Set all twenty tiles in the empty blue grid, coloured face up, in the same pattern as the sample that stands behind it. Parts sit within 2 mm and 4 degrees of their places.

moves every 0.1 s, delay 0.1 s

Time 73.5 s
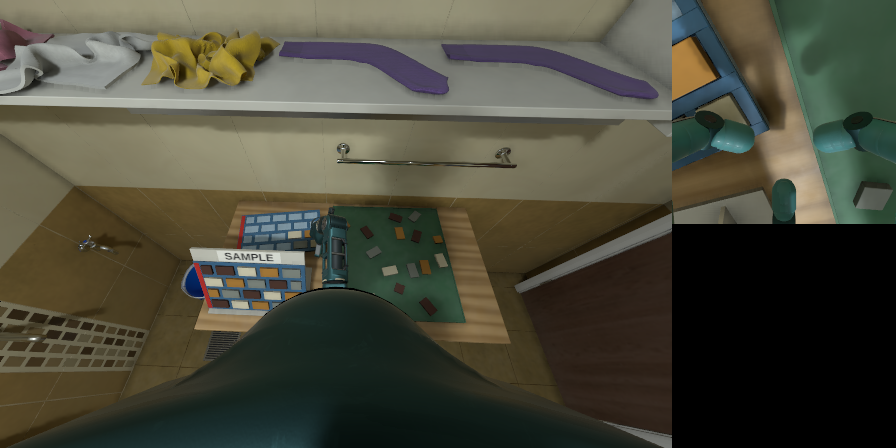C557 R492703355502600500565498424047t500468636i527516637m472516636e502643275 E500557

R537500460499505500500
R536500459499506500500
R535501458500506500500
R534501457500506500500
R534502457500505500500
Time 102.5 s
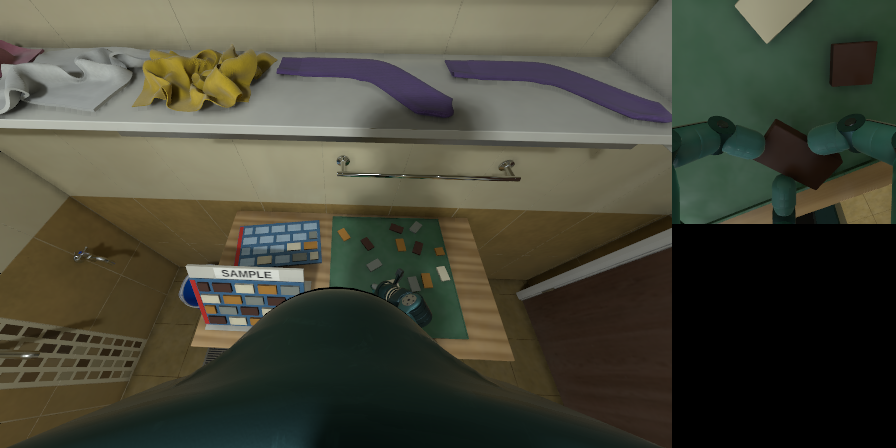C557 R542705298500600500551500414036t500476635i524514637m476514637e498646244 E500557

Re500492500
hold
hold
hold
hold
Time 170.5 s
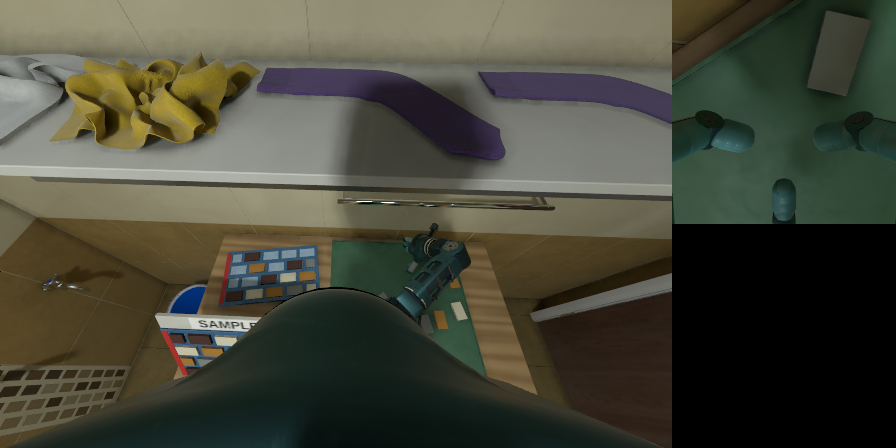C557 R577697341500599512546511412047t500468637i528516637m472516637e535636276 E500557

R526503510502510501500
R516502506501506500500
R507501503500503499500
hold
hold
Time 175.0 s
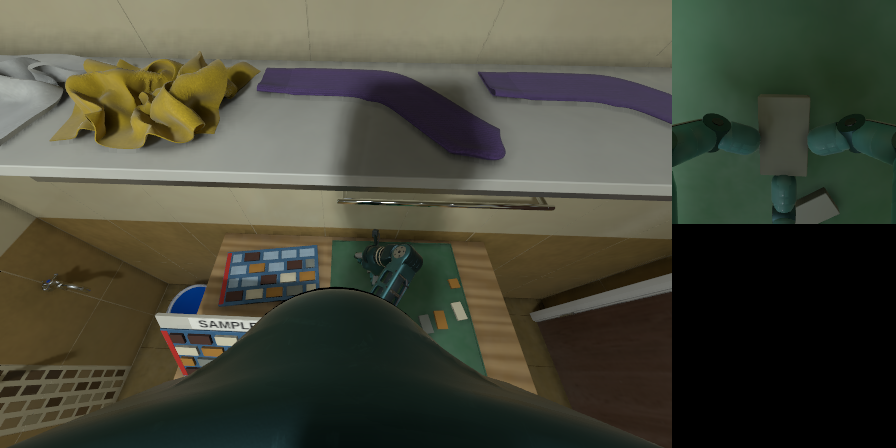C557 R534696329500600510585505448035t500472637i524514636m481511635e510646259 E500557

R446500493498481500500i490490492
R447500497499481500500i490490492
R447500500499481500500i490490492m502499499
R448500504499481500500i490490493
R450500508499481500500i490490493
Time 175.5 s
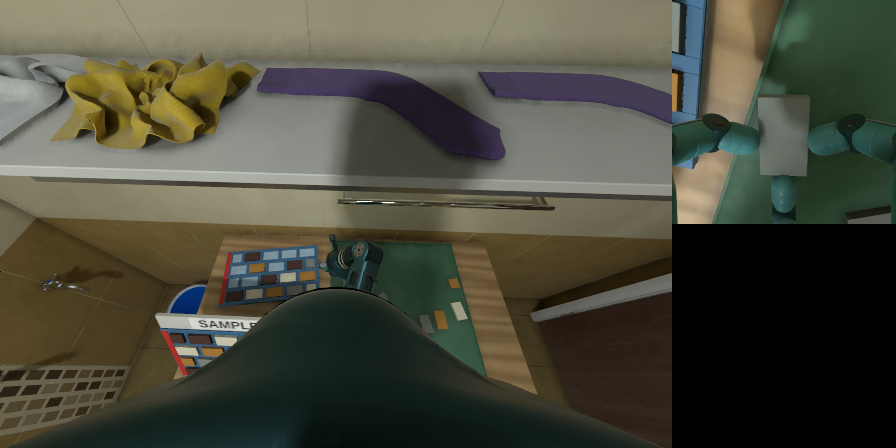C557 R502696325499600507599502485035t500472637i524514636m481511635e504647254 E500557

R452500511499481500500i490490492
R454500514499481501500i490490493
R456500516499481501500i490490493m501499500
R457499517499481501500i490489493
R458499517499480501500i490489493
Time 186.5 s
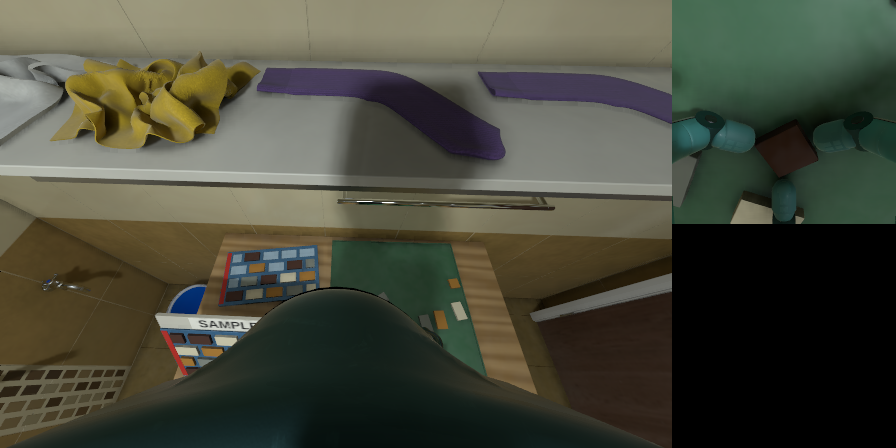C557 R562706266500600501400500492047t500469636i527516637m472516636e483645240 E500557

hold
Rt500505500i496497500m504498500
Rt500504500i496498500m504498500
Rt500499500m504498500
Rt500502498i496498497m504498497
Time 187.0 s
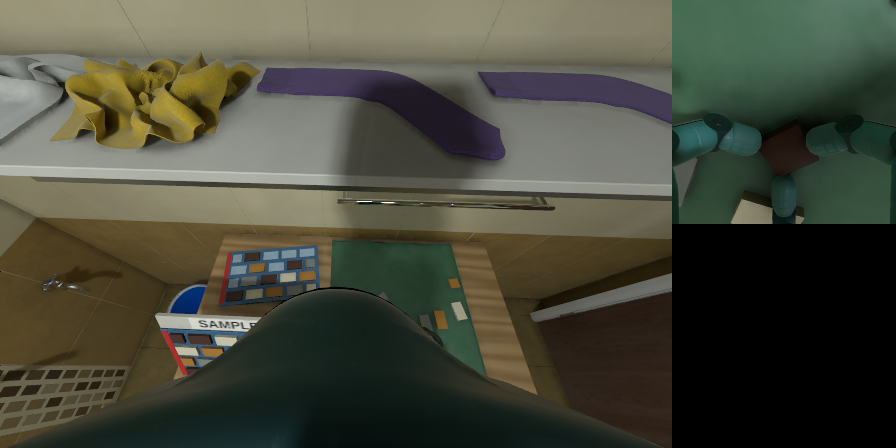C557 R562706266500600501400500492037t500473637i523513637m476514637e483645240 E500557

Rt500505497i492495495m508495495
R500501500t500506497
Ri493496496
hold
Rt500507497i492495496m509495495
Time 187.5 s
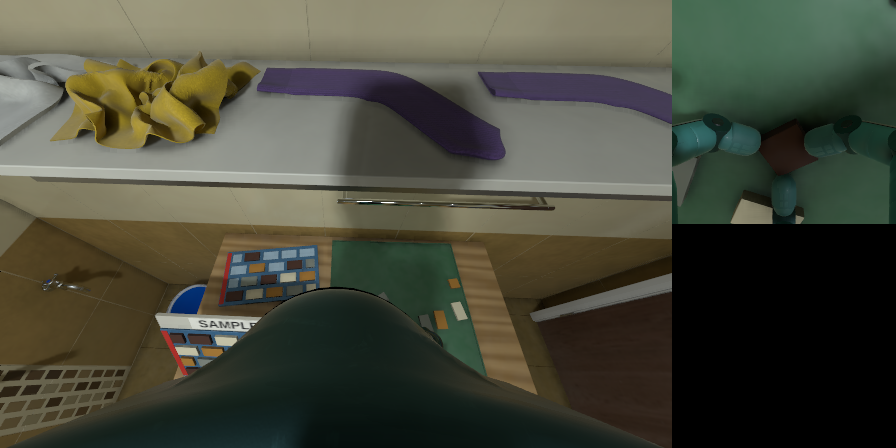C557 R562706266500600501400500492036t500473636i522513636m477513636e483645240 E500557

Rt500508496i491495495m510494494
R500500500i490494494m511493493
R500496500m511493493
R499492501m511493493
R496486504499500500500m511493493
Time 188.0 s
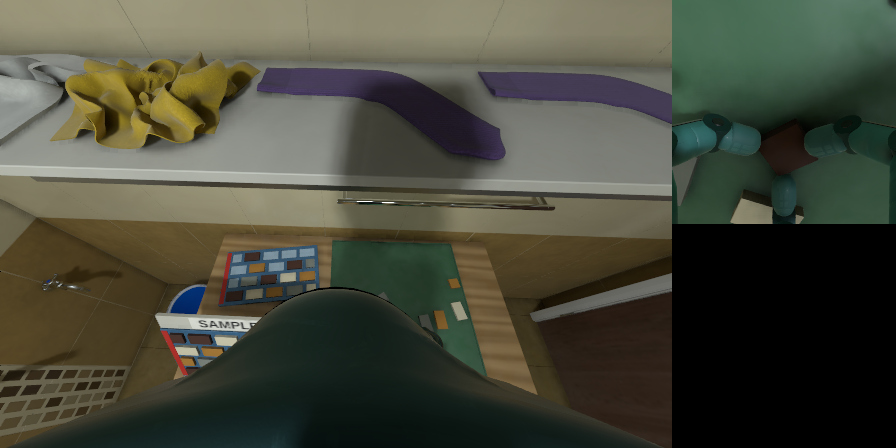C557 R562705266500600501400500492036t500473636i522513636m477513636e483645240 E500557

R490482509498500500500t500506497i494496497m507495496
R480482518497500500500i494496497m507495496
R471484526497499500500i494496497m507495496
R465489533496499501500i493495496m508494495
R460494538495499501500t500507496i492495496m509494494
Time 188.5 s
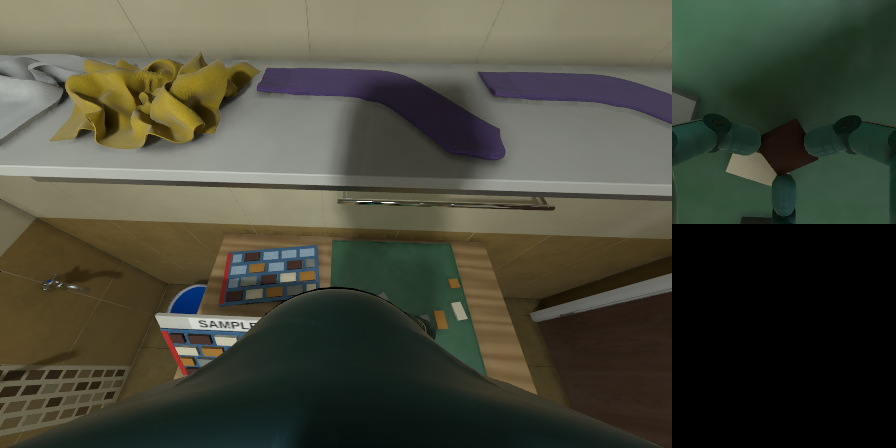C557 R554697273501600497400501491036t500473636i522513636m477513636e484644233 E500557

R459496541495498501500t500508495i491494495m510493493
R459498542495498501500i491494494m511492493
R460499544495498501500i491494494m511492493
R461499545495498502500i491494494m511492493
R462498546495497502500i491494495m511492493
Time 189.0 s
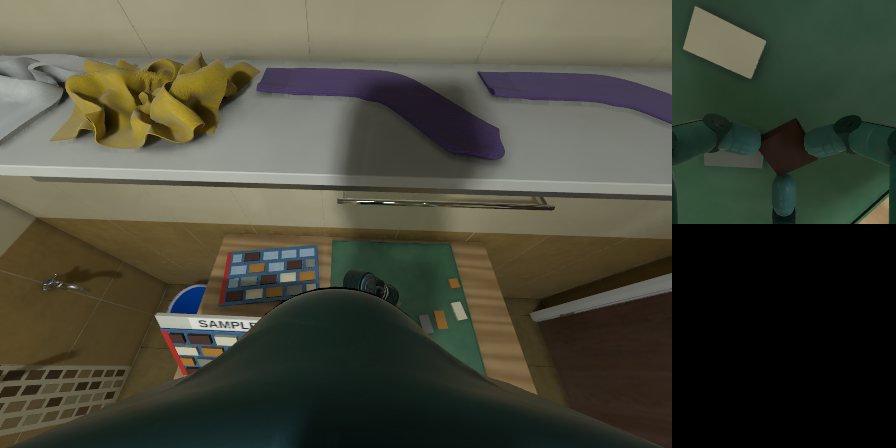C557 R533695294502599487401500488036t500473636i522513636m477513636e499647236 E500557

R463498546495496502500i491494495m511492493
R464499546495496502500i491494495m511492493
R464499546496495502500i491494494m511492492
R462498546497494503500i491494494m510492492
R461498544497493503500i491494494m510492492
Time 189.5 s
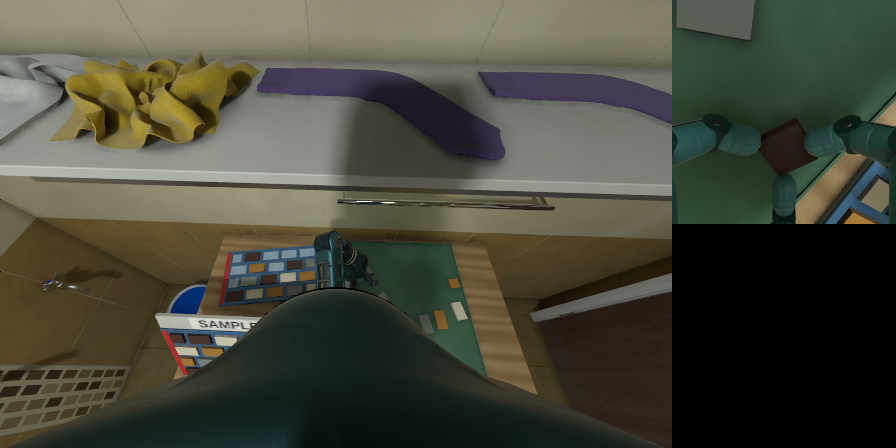C557 R513694317502598478402498481036t500473636i522513636m477513636e501646261 E500557

R458499540498491503500i491494495m510492493
R455499535499489503500i491494495m510492493
R451499530500487504500i491493495m510492493
R448499524500486505500i491493495m510492493
R446499517501484505500i491493494m510492493
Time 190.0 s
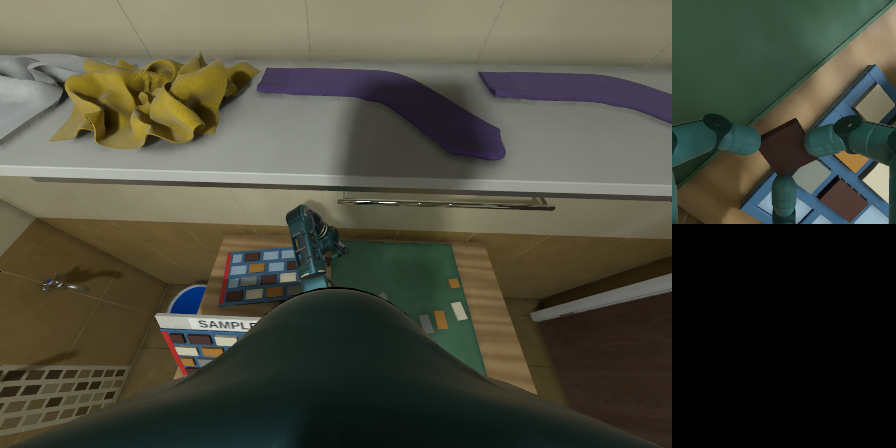C557 R490693337501597474407492464036t500473636i522513636m477513636e491639282 E500557

R446500512502483505500i491493494m510491493
R447500507502482505500i491493494m510491493
R450500503503481506500i491493494m510491493
R454500500503481506500t500509495i491493494m510491493
R457500498503481505500i491493494m510491493
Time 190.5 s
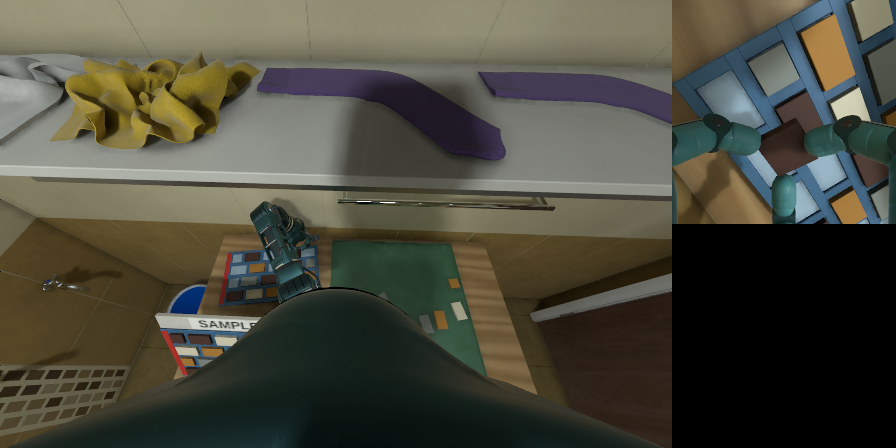C557 R461693343501597477424486436036t500473636i522512636m477513636e480634287 E500557

R460500498503481504500i491493494m510491493
R463501498503481504500t500506497i495495497m507493496
R466501498503481504500i495495497m507493496
R468501498503481504500t500507496i494495496m507493495
R470501498503481504500t500506496i495495496m507493495
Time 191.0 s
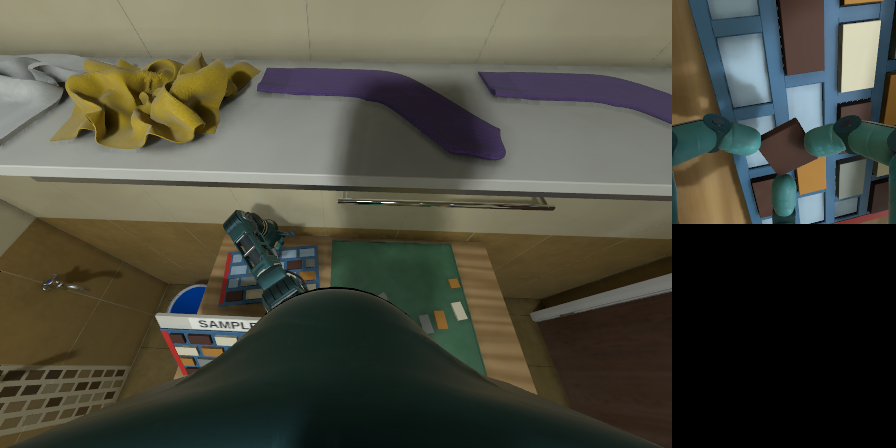C557 R441694342501598482452485413036t500473636i522513637m477513636e472633285 E500557

R472500499503481504500i495495497m507493495
R473500499503481504500i495495497m507493495
R474501499503481503500i495495497m507493495
R476501500503481503500i495495497m506493495
R477501500503481503500i494495497m507492495
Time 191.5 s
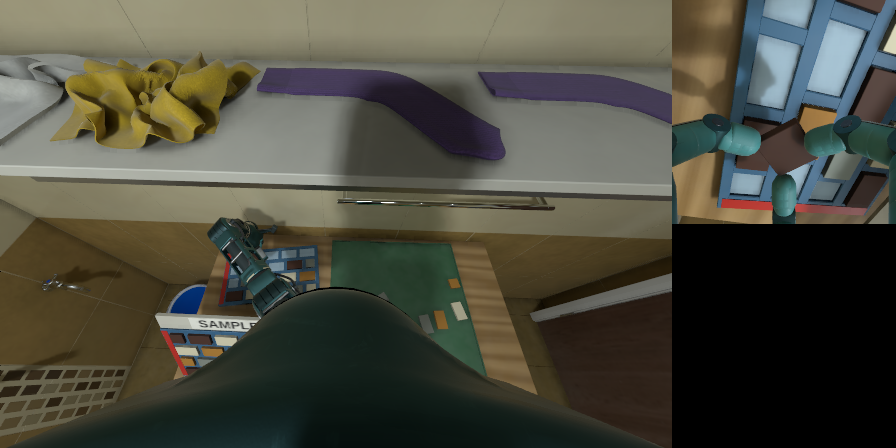C557 R427694341501599487483487402036t500473636i522513637m477513636e468632283 E500557

R478500501504481503500i495495497m507492495
R479501501504481502500t500507496i493494495m508492494
R480502501503481502500t500508495i492493494m509491493
R481503502503481502500t500509495i491493494m510490493
R481505502503481502500i491493494m510490493
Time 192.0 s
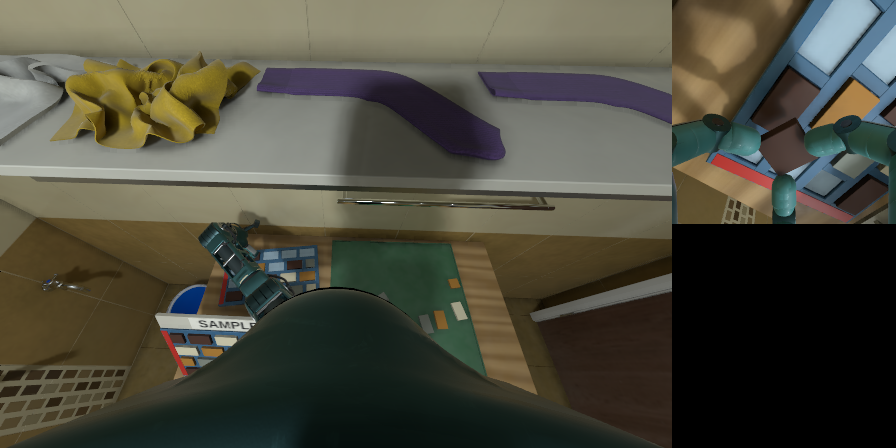C557 R413695342500600493523494403036t500473636i522512637m477513636e465630283 E500557

R481506502503481501500i492493494m510490493
R484506502503483501500i492493494m510490493
R486506501503486501500i492493495m510490493
R490504501502490501500t500508496i494494496m508491494
R494503501501494501500t500506497i496495497m506493495
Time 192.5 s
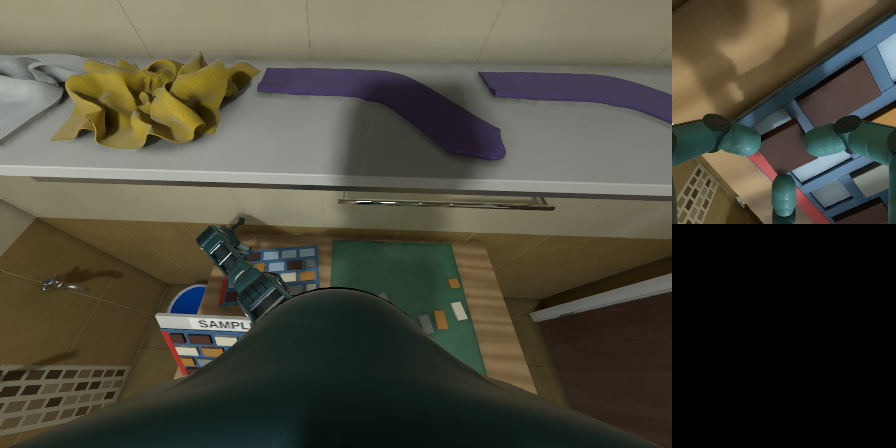C557 R404698343500600499552499415036t500473636i522512637m477513636e461627285 E500557

Ri496495497m506492495
R500500500500499500500i496495497m506492495
Ri496495497m506492495
Ri496495497m506492495
R500501500i496495497m506492495
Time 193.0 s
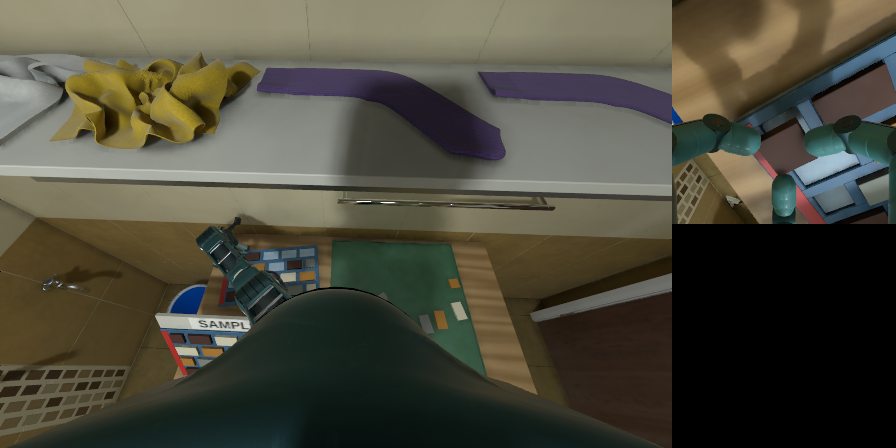C557 R403699343500600500557500418036t500473636i522513637m477513636e461626285 E500557

R500504498i496495497m506492495
R500508497501501500500i496495497m506492495
R500509498i496495497m506492495
R501508499i496495497m506492495
R500506500i496495497m506492495
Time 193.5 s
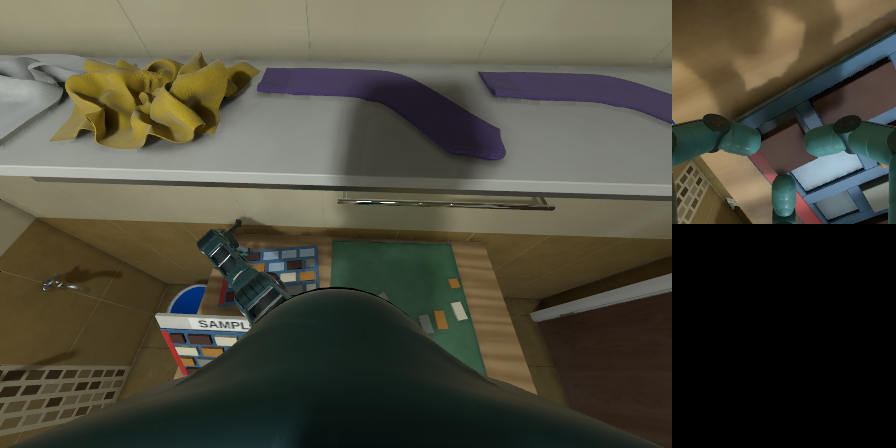C557 R403702342500600500557500418036t500473636i522513637m477513636e460626285 E500557

R500505500t500507496i496495497m506492495
R500503501i496495497m506492495
R500503500i496495497m506492495
Ri496495497m506492495
Ri496495497m506492495
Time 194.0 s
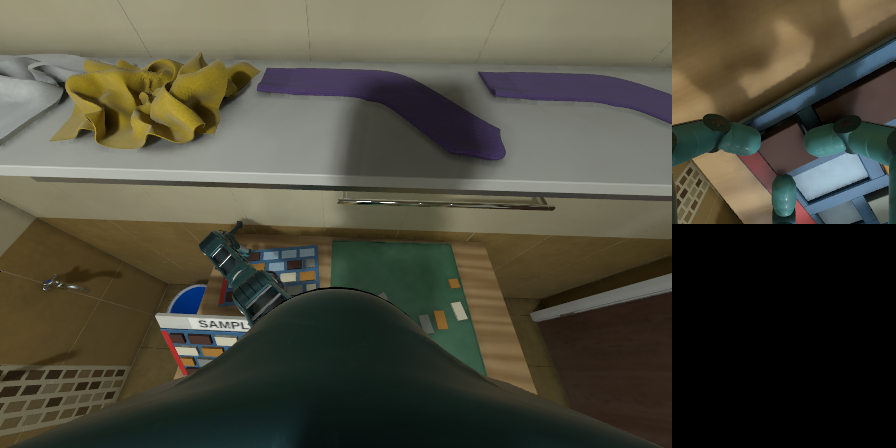C557 R403704342500600500557501418036t500473636i522513636m477513636e459625286 E500557

Rt500508496i495495497m507491495
Ri494494496m508491494
Rt500507497i495495497m507493496
Rt500502499i498498499m502497499
Rt500499500i501500500m499500500
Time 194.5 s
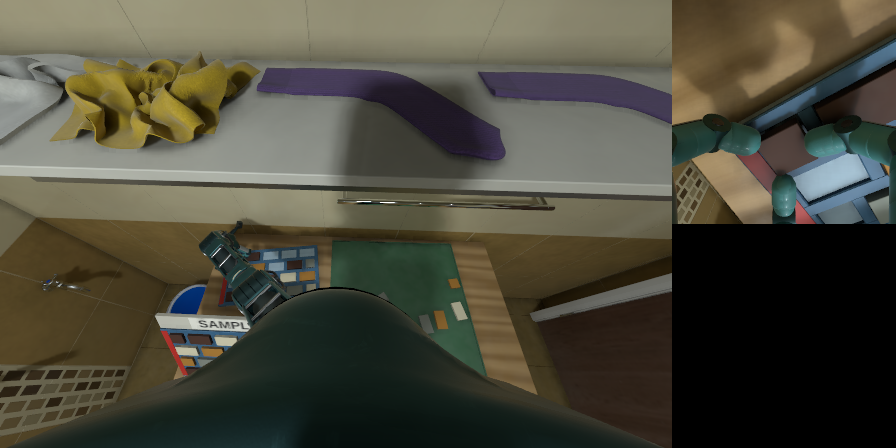C557 R403704342500600500557500418036t500473636i522513636m477513636e459625286 E500557

Rt500498500i501501500m499501500
Rt500498500i502501500m498501500
Ri502501500
R500499501i502501500
R500495501i502501500
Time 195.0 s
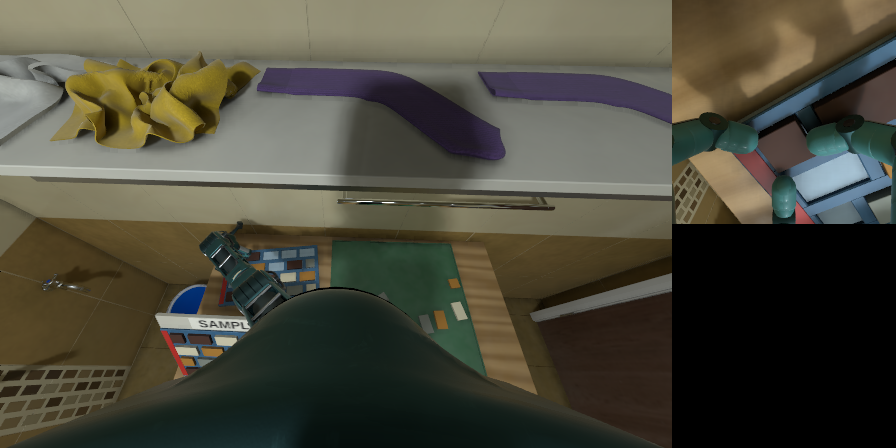C557 R403704342500600500557500418040t500471636i523513636m475514636e459626286 E500557

R500490499t500498500i503502500m498501500
R499484495500502500500i503502500m497502500
R496479489500504499500t500498500
R493476479501508499500
R490475469502511499500
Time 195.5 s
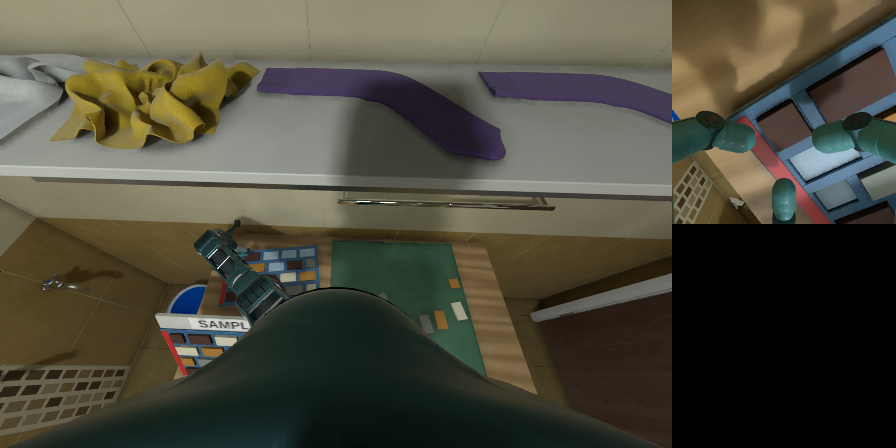C557 R402698340500600501554500416046t500469636i527516636m473516636e461628282 E500557

R490476459503514499500
R492477455503517498500
R500478454503518498500
R510479457503518499500
R525482464502517499500
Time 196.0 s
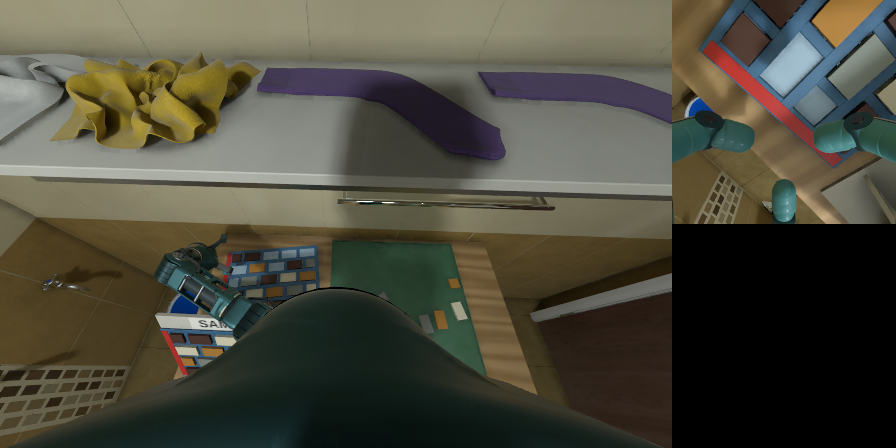C557 R399685320502600506530505405047t500468636i527516636m472516636e461634269 E500557

R537483471502517499500
R546487480502515499500
R551491487501514499500
R553494492501513499500
R553496496501513499500
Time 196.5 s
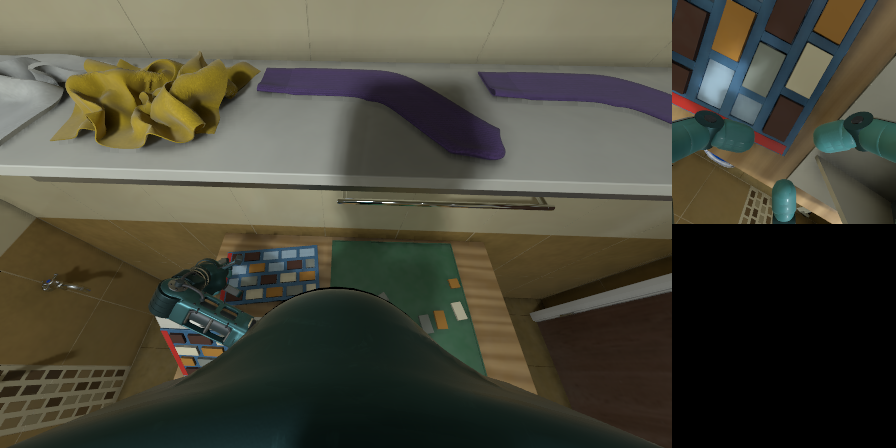C557 R416678306504599510504510401047t500468636i527516636m472516636e474642259 E500557

R554498498500513500500
R555499500500513500500
R554500501500513500500
R553501502501514500500
R553503502501514501500
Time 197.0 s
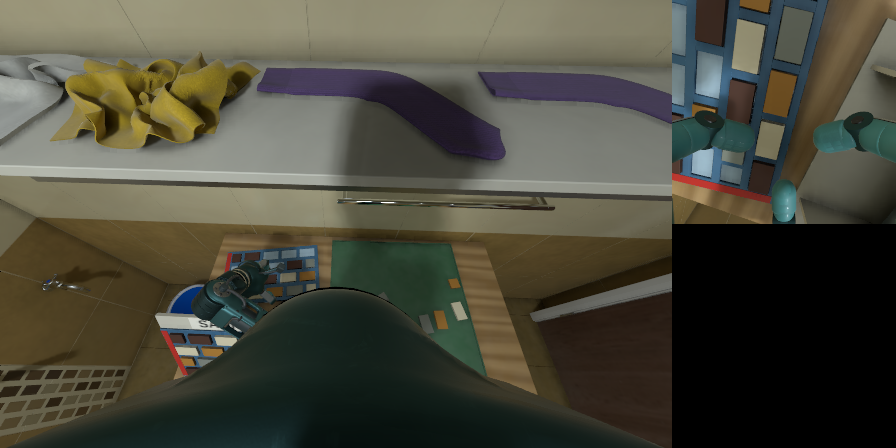C557 R444676305505599510480511403047t500468636i527516636m472516636e493647253 E500557

R554504502500514501500
R554505502500514501500
R553506502500515501500
R552507502500515501500
R552508502500515500500
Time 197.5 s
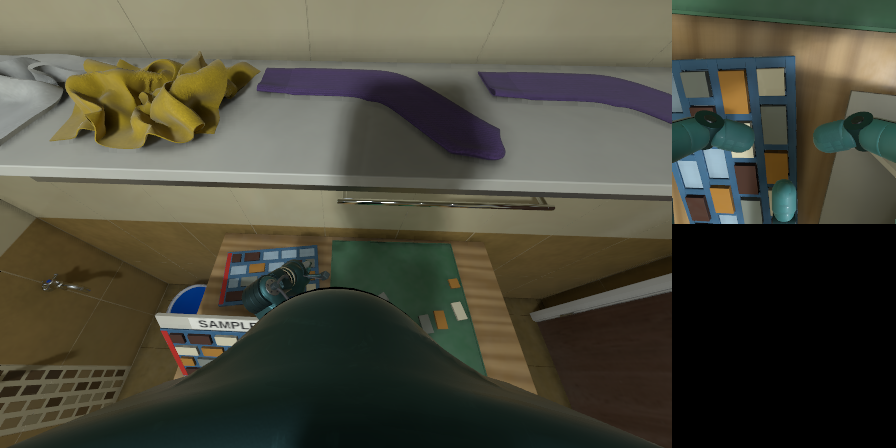C557 R475678306504600508453509412047t500468636i527516636m472516636e507647242 E500557

R552509502500514500500
R552510501500514501500
R552511500499514501500
R552513500499513501500
R552516499499512501500
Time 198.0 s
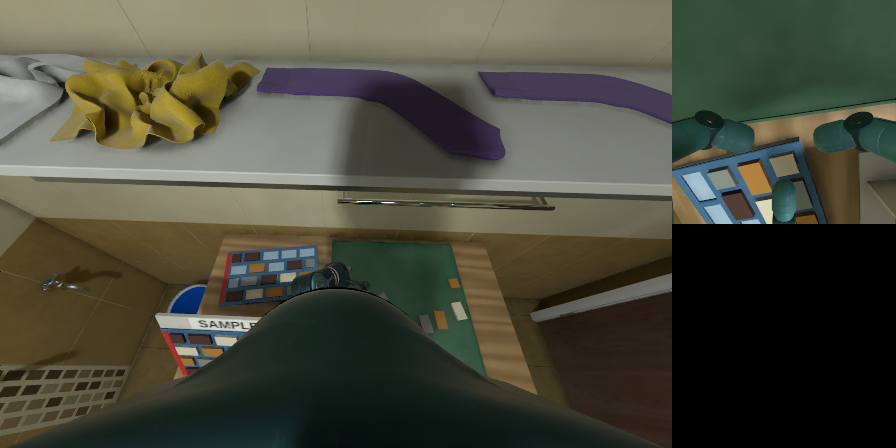C557 R503683307503600506431506428047t500468636i527516636m472516636e507646230 E500557

R552518498498511500500
R551519497498510500500
R550520497498509500500
R545520497498507500500
R538518497498506500500
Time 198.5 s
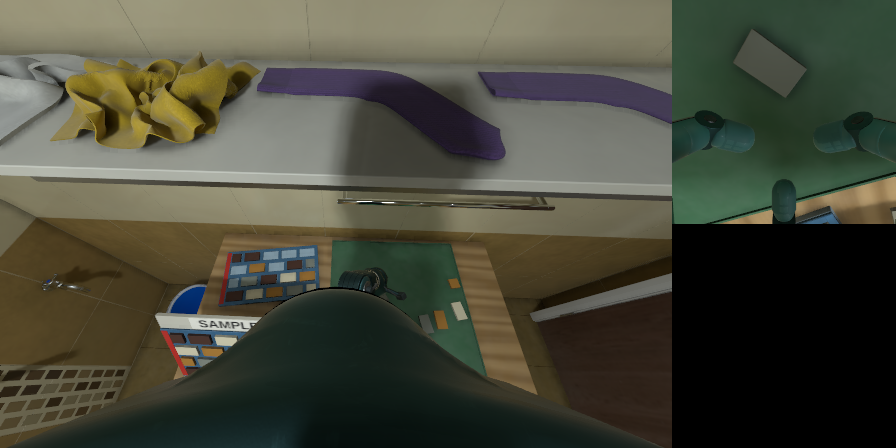C557 R530692305501600502418501443047t500468636i527516636m472516636e498646231 E500557

R527513498499504500500
R517508499
R508504500500501499500
hold
hold
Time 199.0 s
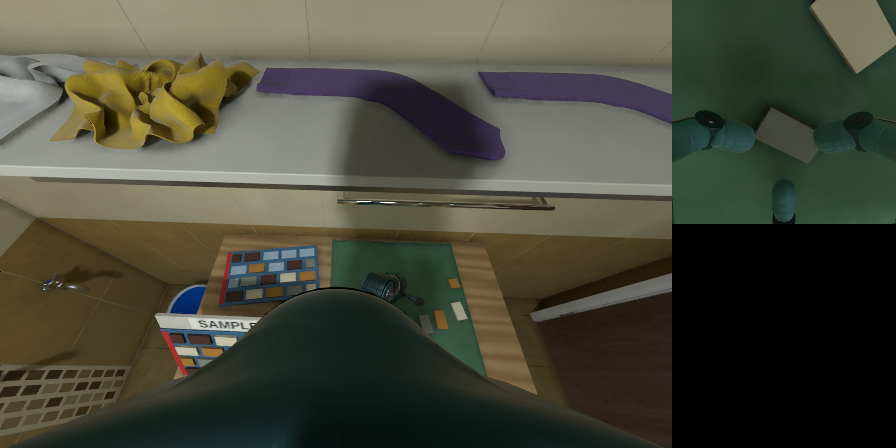C557 R543698304500600500414500449047t500468636i527516636m472516636e496647237 E500557

hold
R499508501
R499515501
R499516500
R500513500
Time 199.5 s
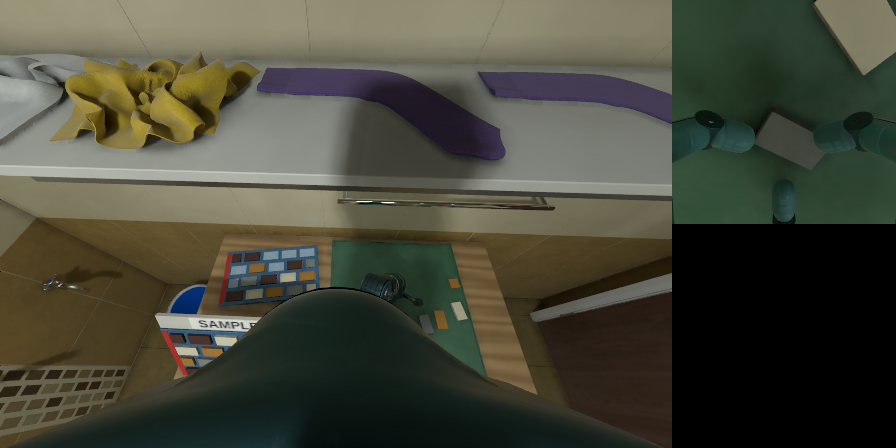C557 R543701304500600500414500449047t500468636i527516636m472516636e497647237 E500557

R500510500
R500506500
R500503500
hold
hold
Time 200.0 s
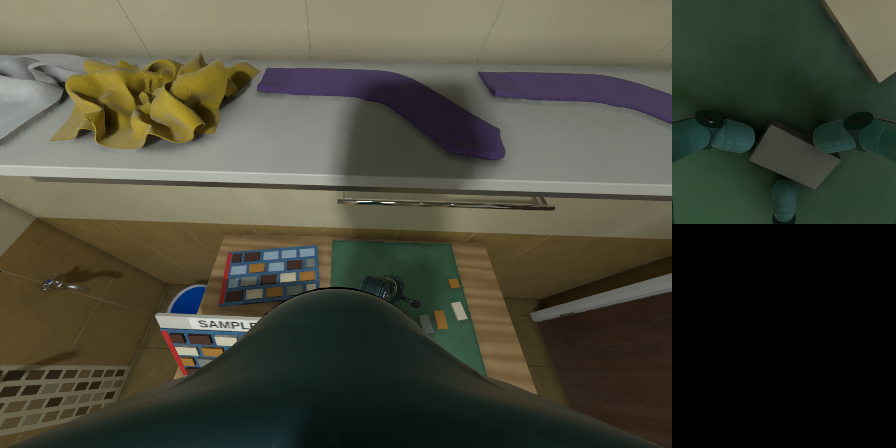C557 R542706304500600500414500449047t500468636i527516636m472516636e497647237 E500557

Rt500502500i498499500m502499500
Rt500504500i496498500m504498500
hold
Rt500506500i496498500m504498500
Ri496498500m504498500
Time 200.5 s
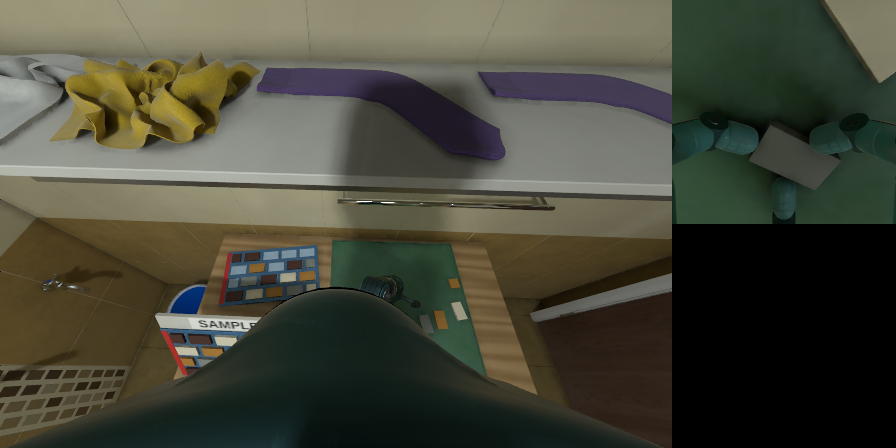C557 R542706304500600500414500449041t500472636i525514636m475514636e497647237 E500557

Rt500500499i498499499m501499499
Rt500502497i494497496m506497496
Rt500506496i490494494m510494494
Rt500507496i488493493m512493493
Rt500506498
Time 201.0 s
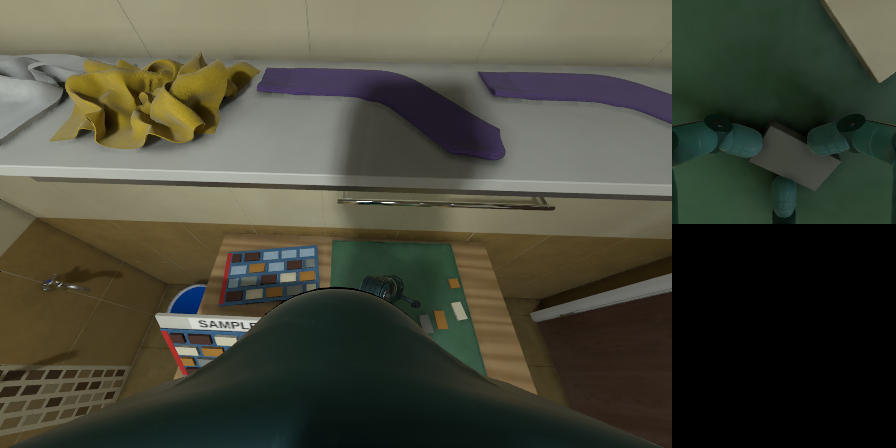C557 R542706304500600500414500449037t500474635i524514636m476514636e497647237 E500557

Rt500504498i490494494m510494494
Rt500502499i491495495m509495495
hold
Rm509496495
R500496500t500502500i491496495
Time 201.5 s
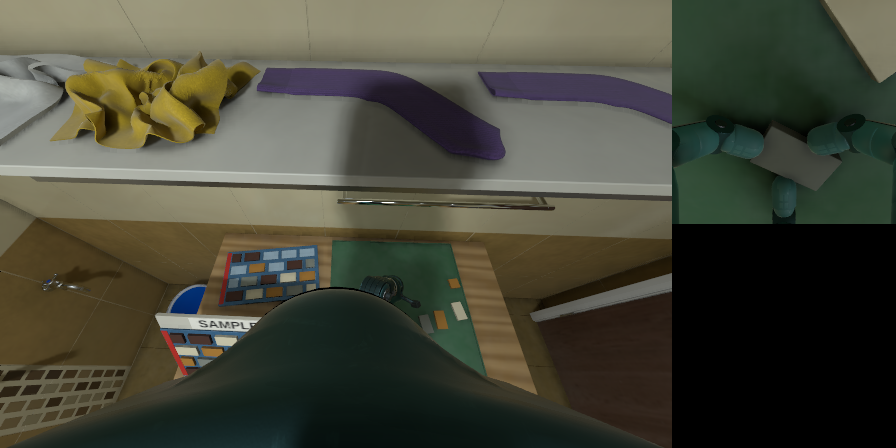C557 R542706304500600500414500449037t500475635i524514636m476514636e497647237 E500557

R499491501m509496495
R496486504500501500500i491496495m509496495
R490483508500503500500i491496495m509496495
R481483516500507500500i491496495m509496495
R471485523500511501500i491496495m509496495
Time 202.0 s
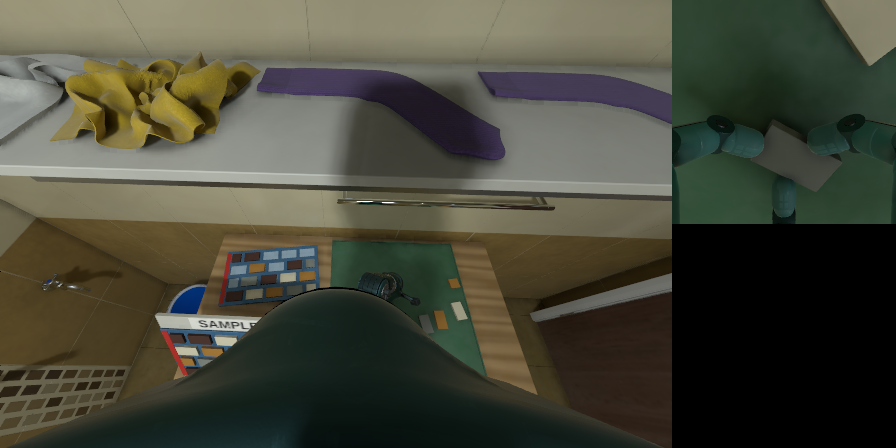C557 R540701306500600500413500451036t500475636i524514636m476514636e497647237 E500557

R463490529499513501500t500502499i490496495m510496495
R459494533499515501500t500503498i489495493m511495494
R457497536499516501500t500504498i488494493m512494493
R457499536499516501500i487494492m513494493
R457500536499515501500i487494492m513494493
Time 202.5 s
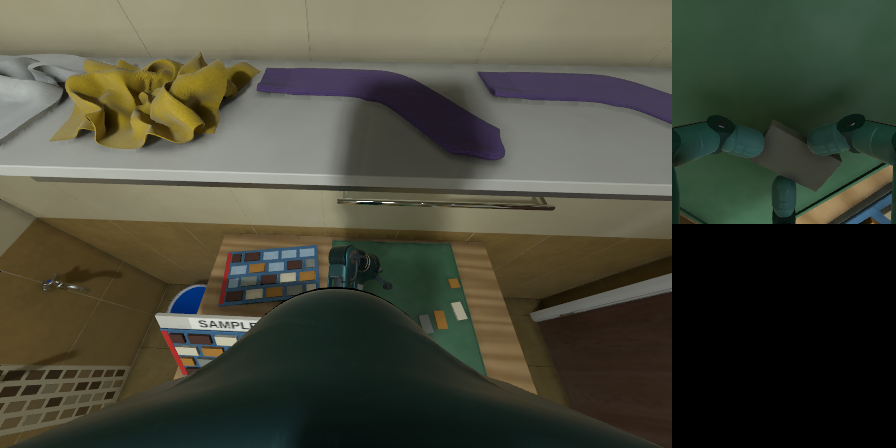C557 R521696321500600499404500473036t500475635i524514636m476514636e502647251 E500557

R457500535500515501500i487494492m513494493
R457501534500514501500i487494492m513494493
R456502533499511501500i487494492m513495493
R453504529i487495492m513495493
R452506525500499501500i487495492m513495492
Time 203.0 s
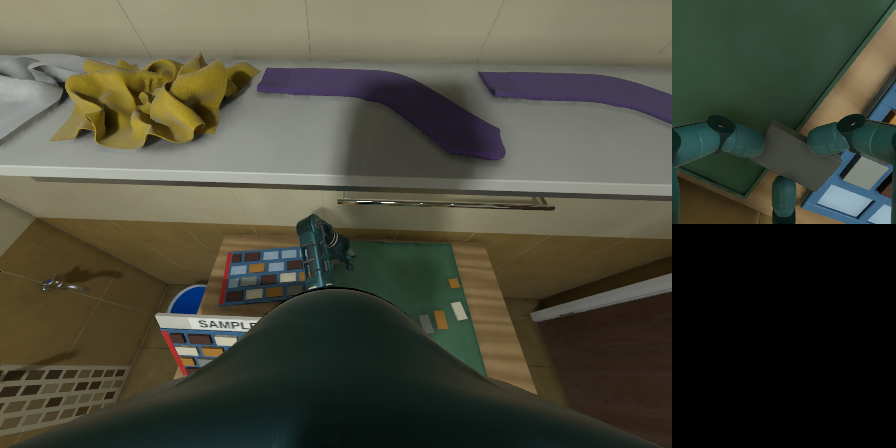C557 R498696339500600498400500499036t500475635i524514636m476514636e495642276 E500557

R456506519500495501500i487495492m513495492
R462505513500493501500i487495492m513495492
R472504508500493501500i487495492m513495493
R483503504500495501500i486495492m513495493
R493502503t500503499i488496493m512496494
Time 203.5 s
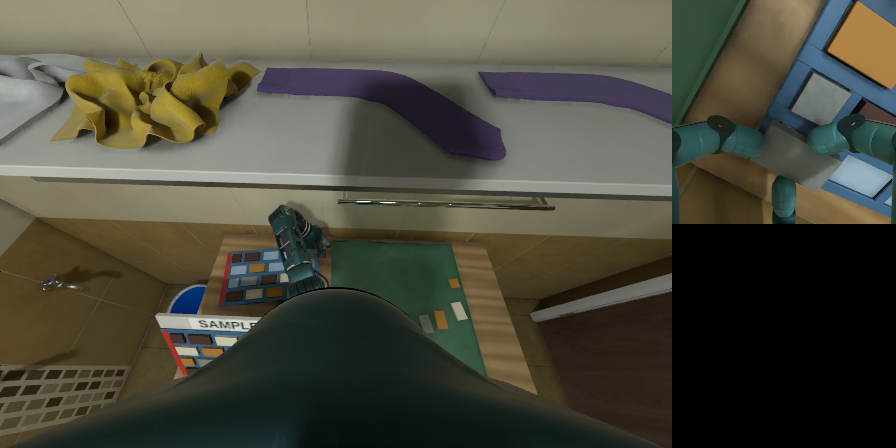C557 R477699348500600497400499492036t500475635i524514636m476514636e485635288 E500557

R498501501t500501500i490497495m510497495
Ri490497495m510497495
Ri490497494m510497494
Ri489497494m510497494
R500502501502500497500i489497494m510497494
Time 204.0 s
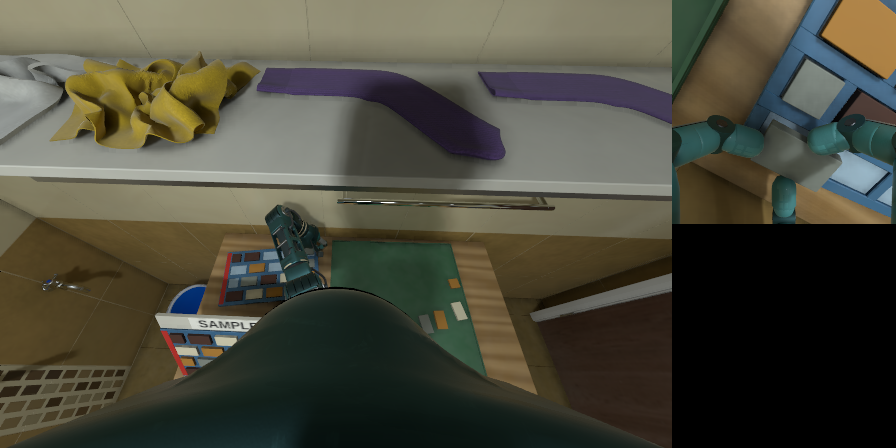C557 R475700349499600498401499490036t500475636i524514636m476514636e484635288 E500557

R500504503503500494500i489497494m510497495
R499506502502500495500i489497494m510497495
R499507501i489497494m511497495
R500507500i489497494m511497495
R501505500i489497494m511497495
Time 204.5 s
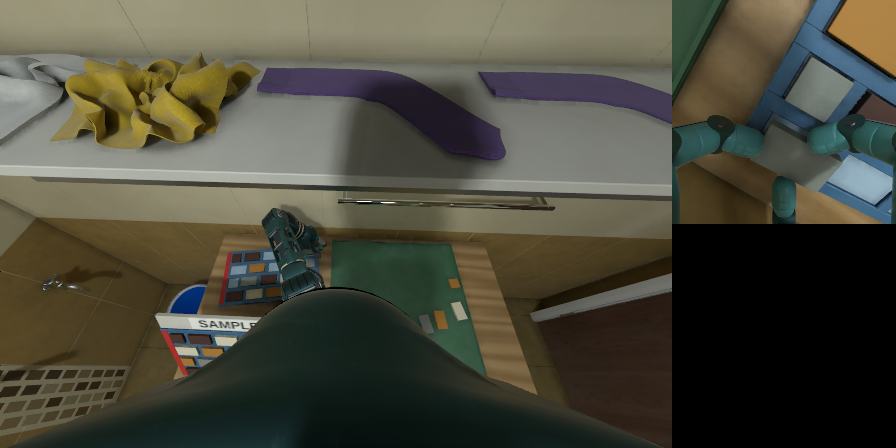C557 R475702350505600500401505490037t500475636i524514636m476514636e482634289 E500557

R501503500i489497494m511497495
R500502500i489497494m511497495
Ri489497494m511497495
Ri489497494m511497495
Ri489497494m511497495
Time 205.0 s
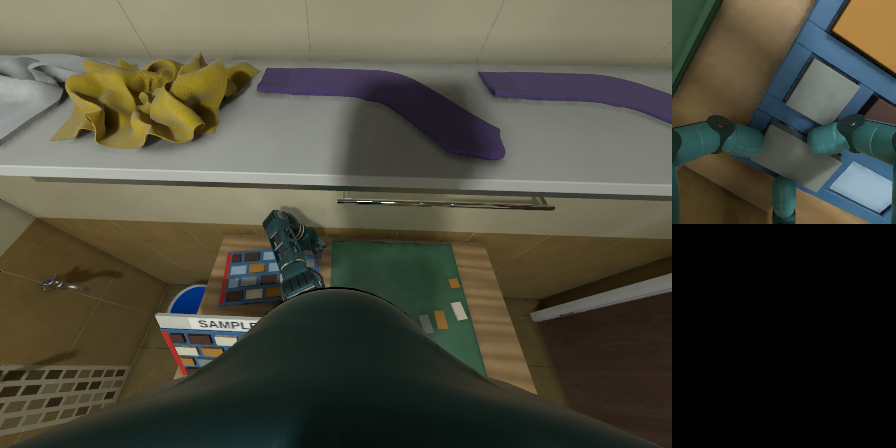C557 R475704350505600500401505490036t500475636i524514636m476514636e482634289 E500557

Ri489497494m511497495
Rt500500499i491498496m508498496
Rt500500499i497499499m503499499
Rt500499500i501500500m499500500
Ri501501500m499501500
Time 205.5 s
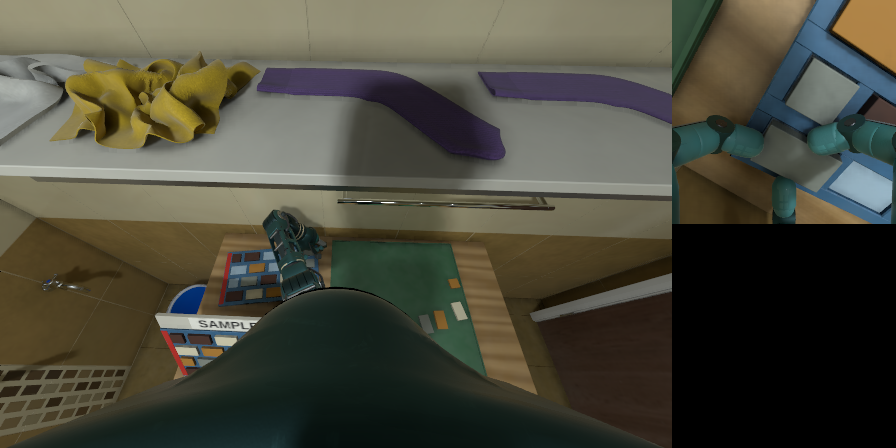C557 R475704350505600500401505490037t500475635i524514636m476514636e482634289 E500557

Rt500498501i502501500m498501500
Rt500497501i501501500m499501500
hold
R500496500t500498500
R501491499t500497500i502501500m499501500
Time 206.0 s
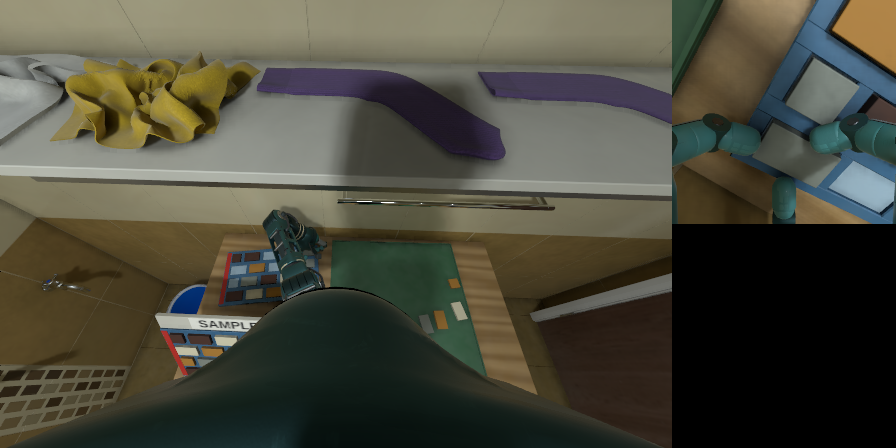C557 R475704350505600500401505490041t500472636i525514636m474515636e482634289 E500557

R506486498500502500500t500496500m498501500
R513484497500504500500i502501500
R524485495500507500500
R536489491500510500500
R545494485500509500500
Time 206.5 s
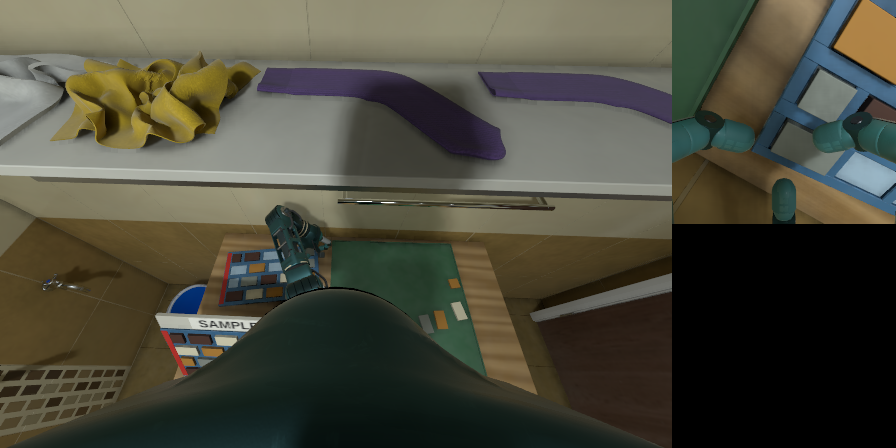C557 R480697349505600500400505496046t500468636i527516636m473516636e486636287 E500557

R549498479500507500500
R549499474500503500500
R548499472500498500500
R548500472500495500500
R549500474499494500500
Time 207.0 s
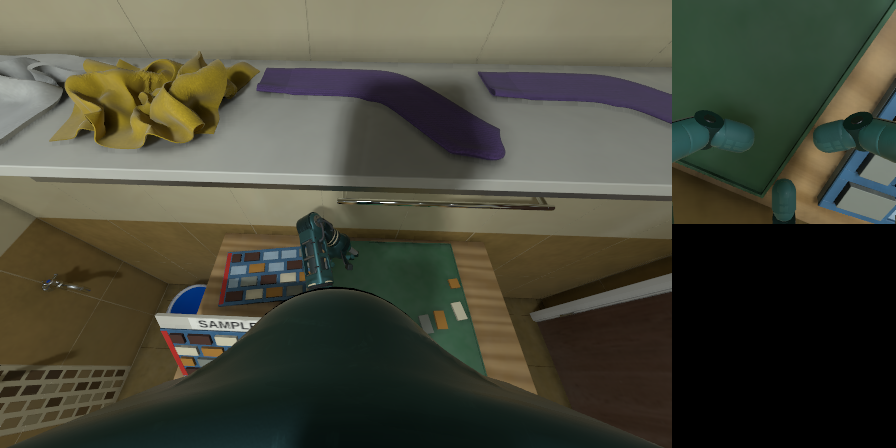C557 R505696337504600500400504504047t500468636i527516636m473516636e497643273 E500557

R551500479499495500500
R553500484500496500500
R554500488
R554500492500501500500
R555500495500504500500
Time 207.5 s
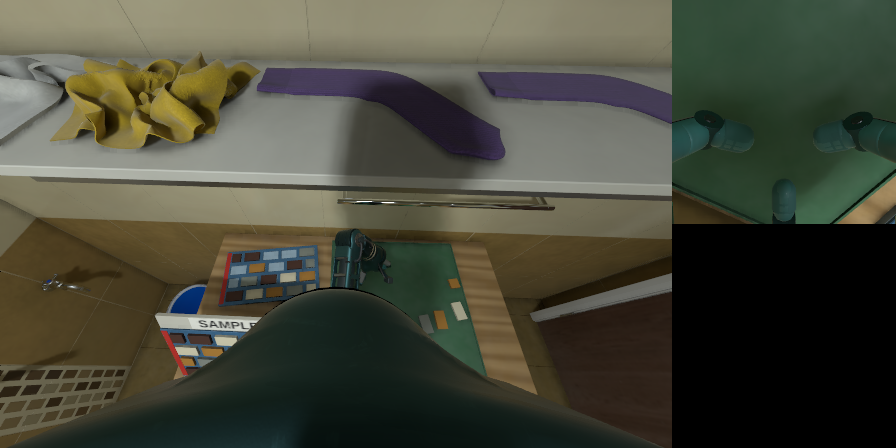C557 R533696327502600500400502496047t500468636i527516636m473516636e504646262 E500557

R556500497500506499500
R556500498500507499500
R556500498500508499500
R556500497501509500500
R555499496501510500500
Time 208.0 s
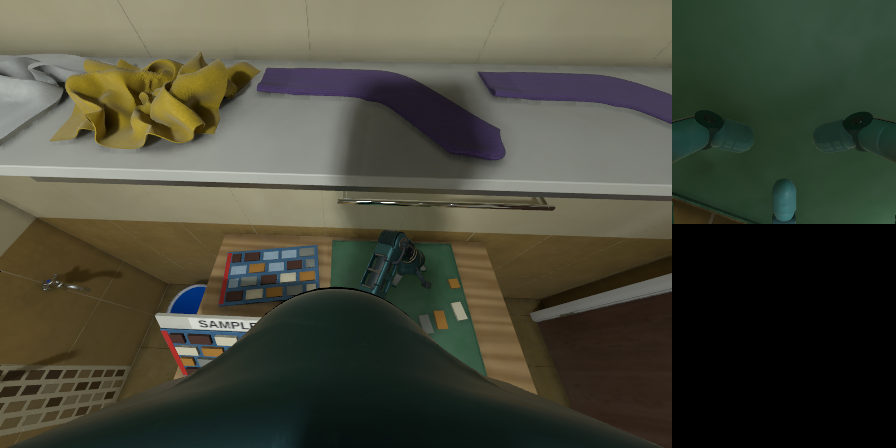C557 R562696325501600500400501507047t500468636i527516636m473516636e513644268 E500557

R555500495500511499500
R555501494500511499500
R555501492500511500500
R554502491500511500500
R548502492500510499500
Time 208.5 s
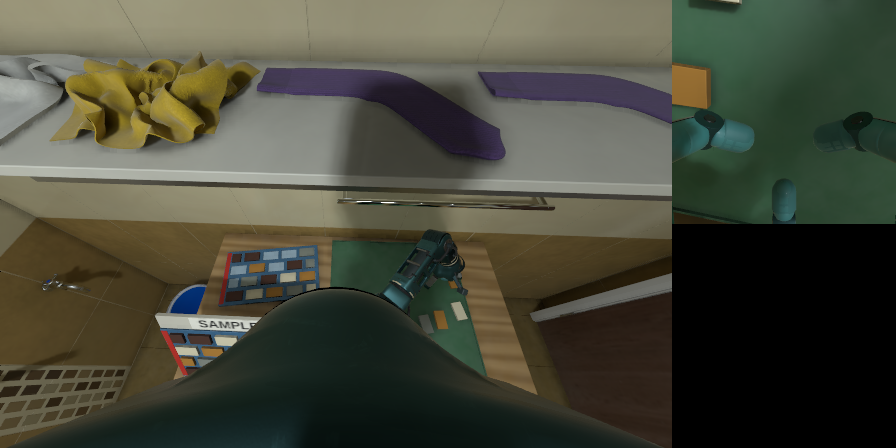C557 R592696322500600500403500526047t500468636i527516636m473516636e530637278 E500557

R540502492500508499500
R528502494500506499500
R517501496500504499500
R507500499
R502500500
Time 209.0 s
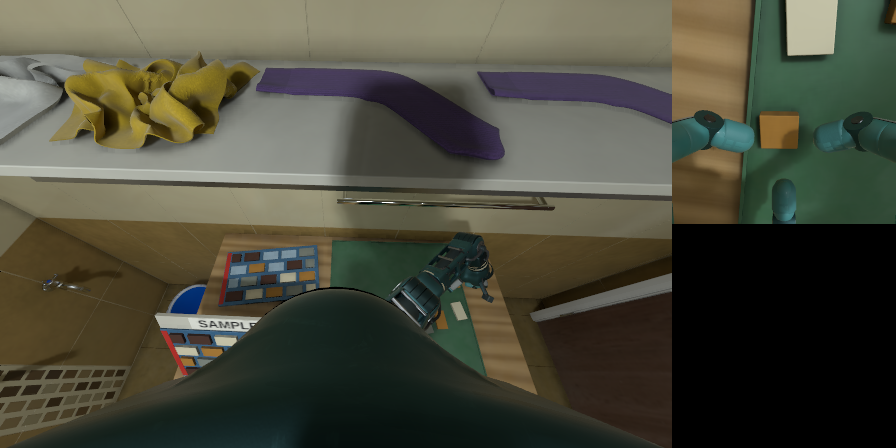C557 R610697318500600500408500539047t500468636i527516636m473516636e544627283 E500557

R500500500500500500500
hold
R500501500
R499508500
R499515500
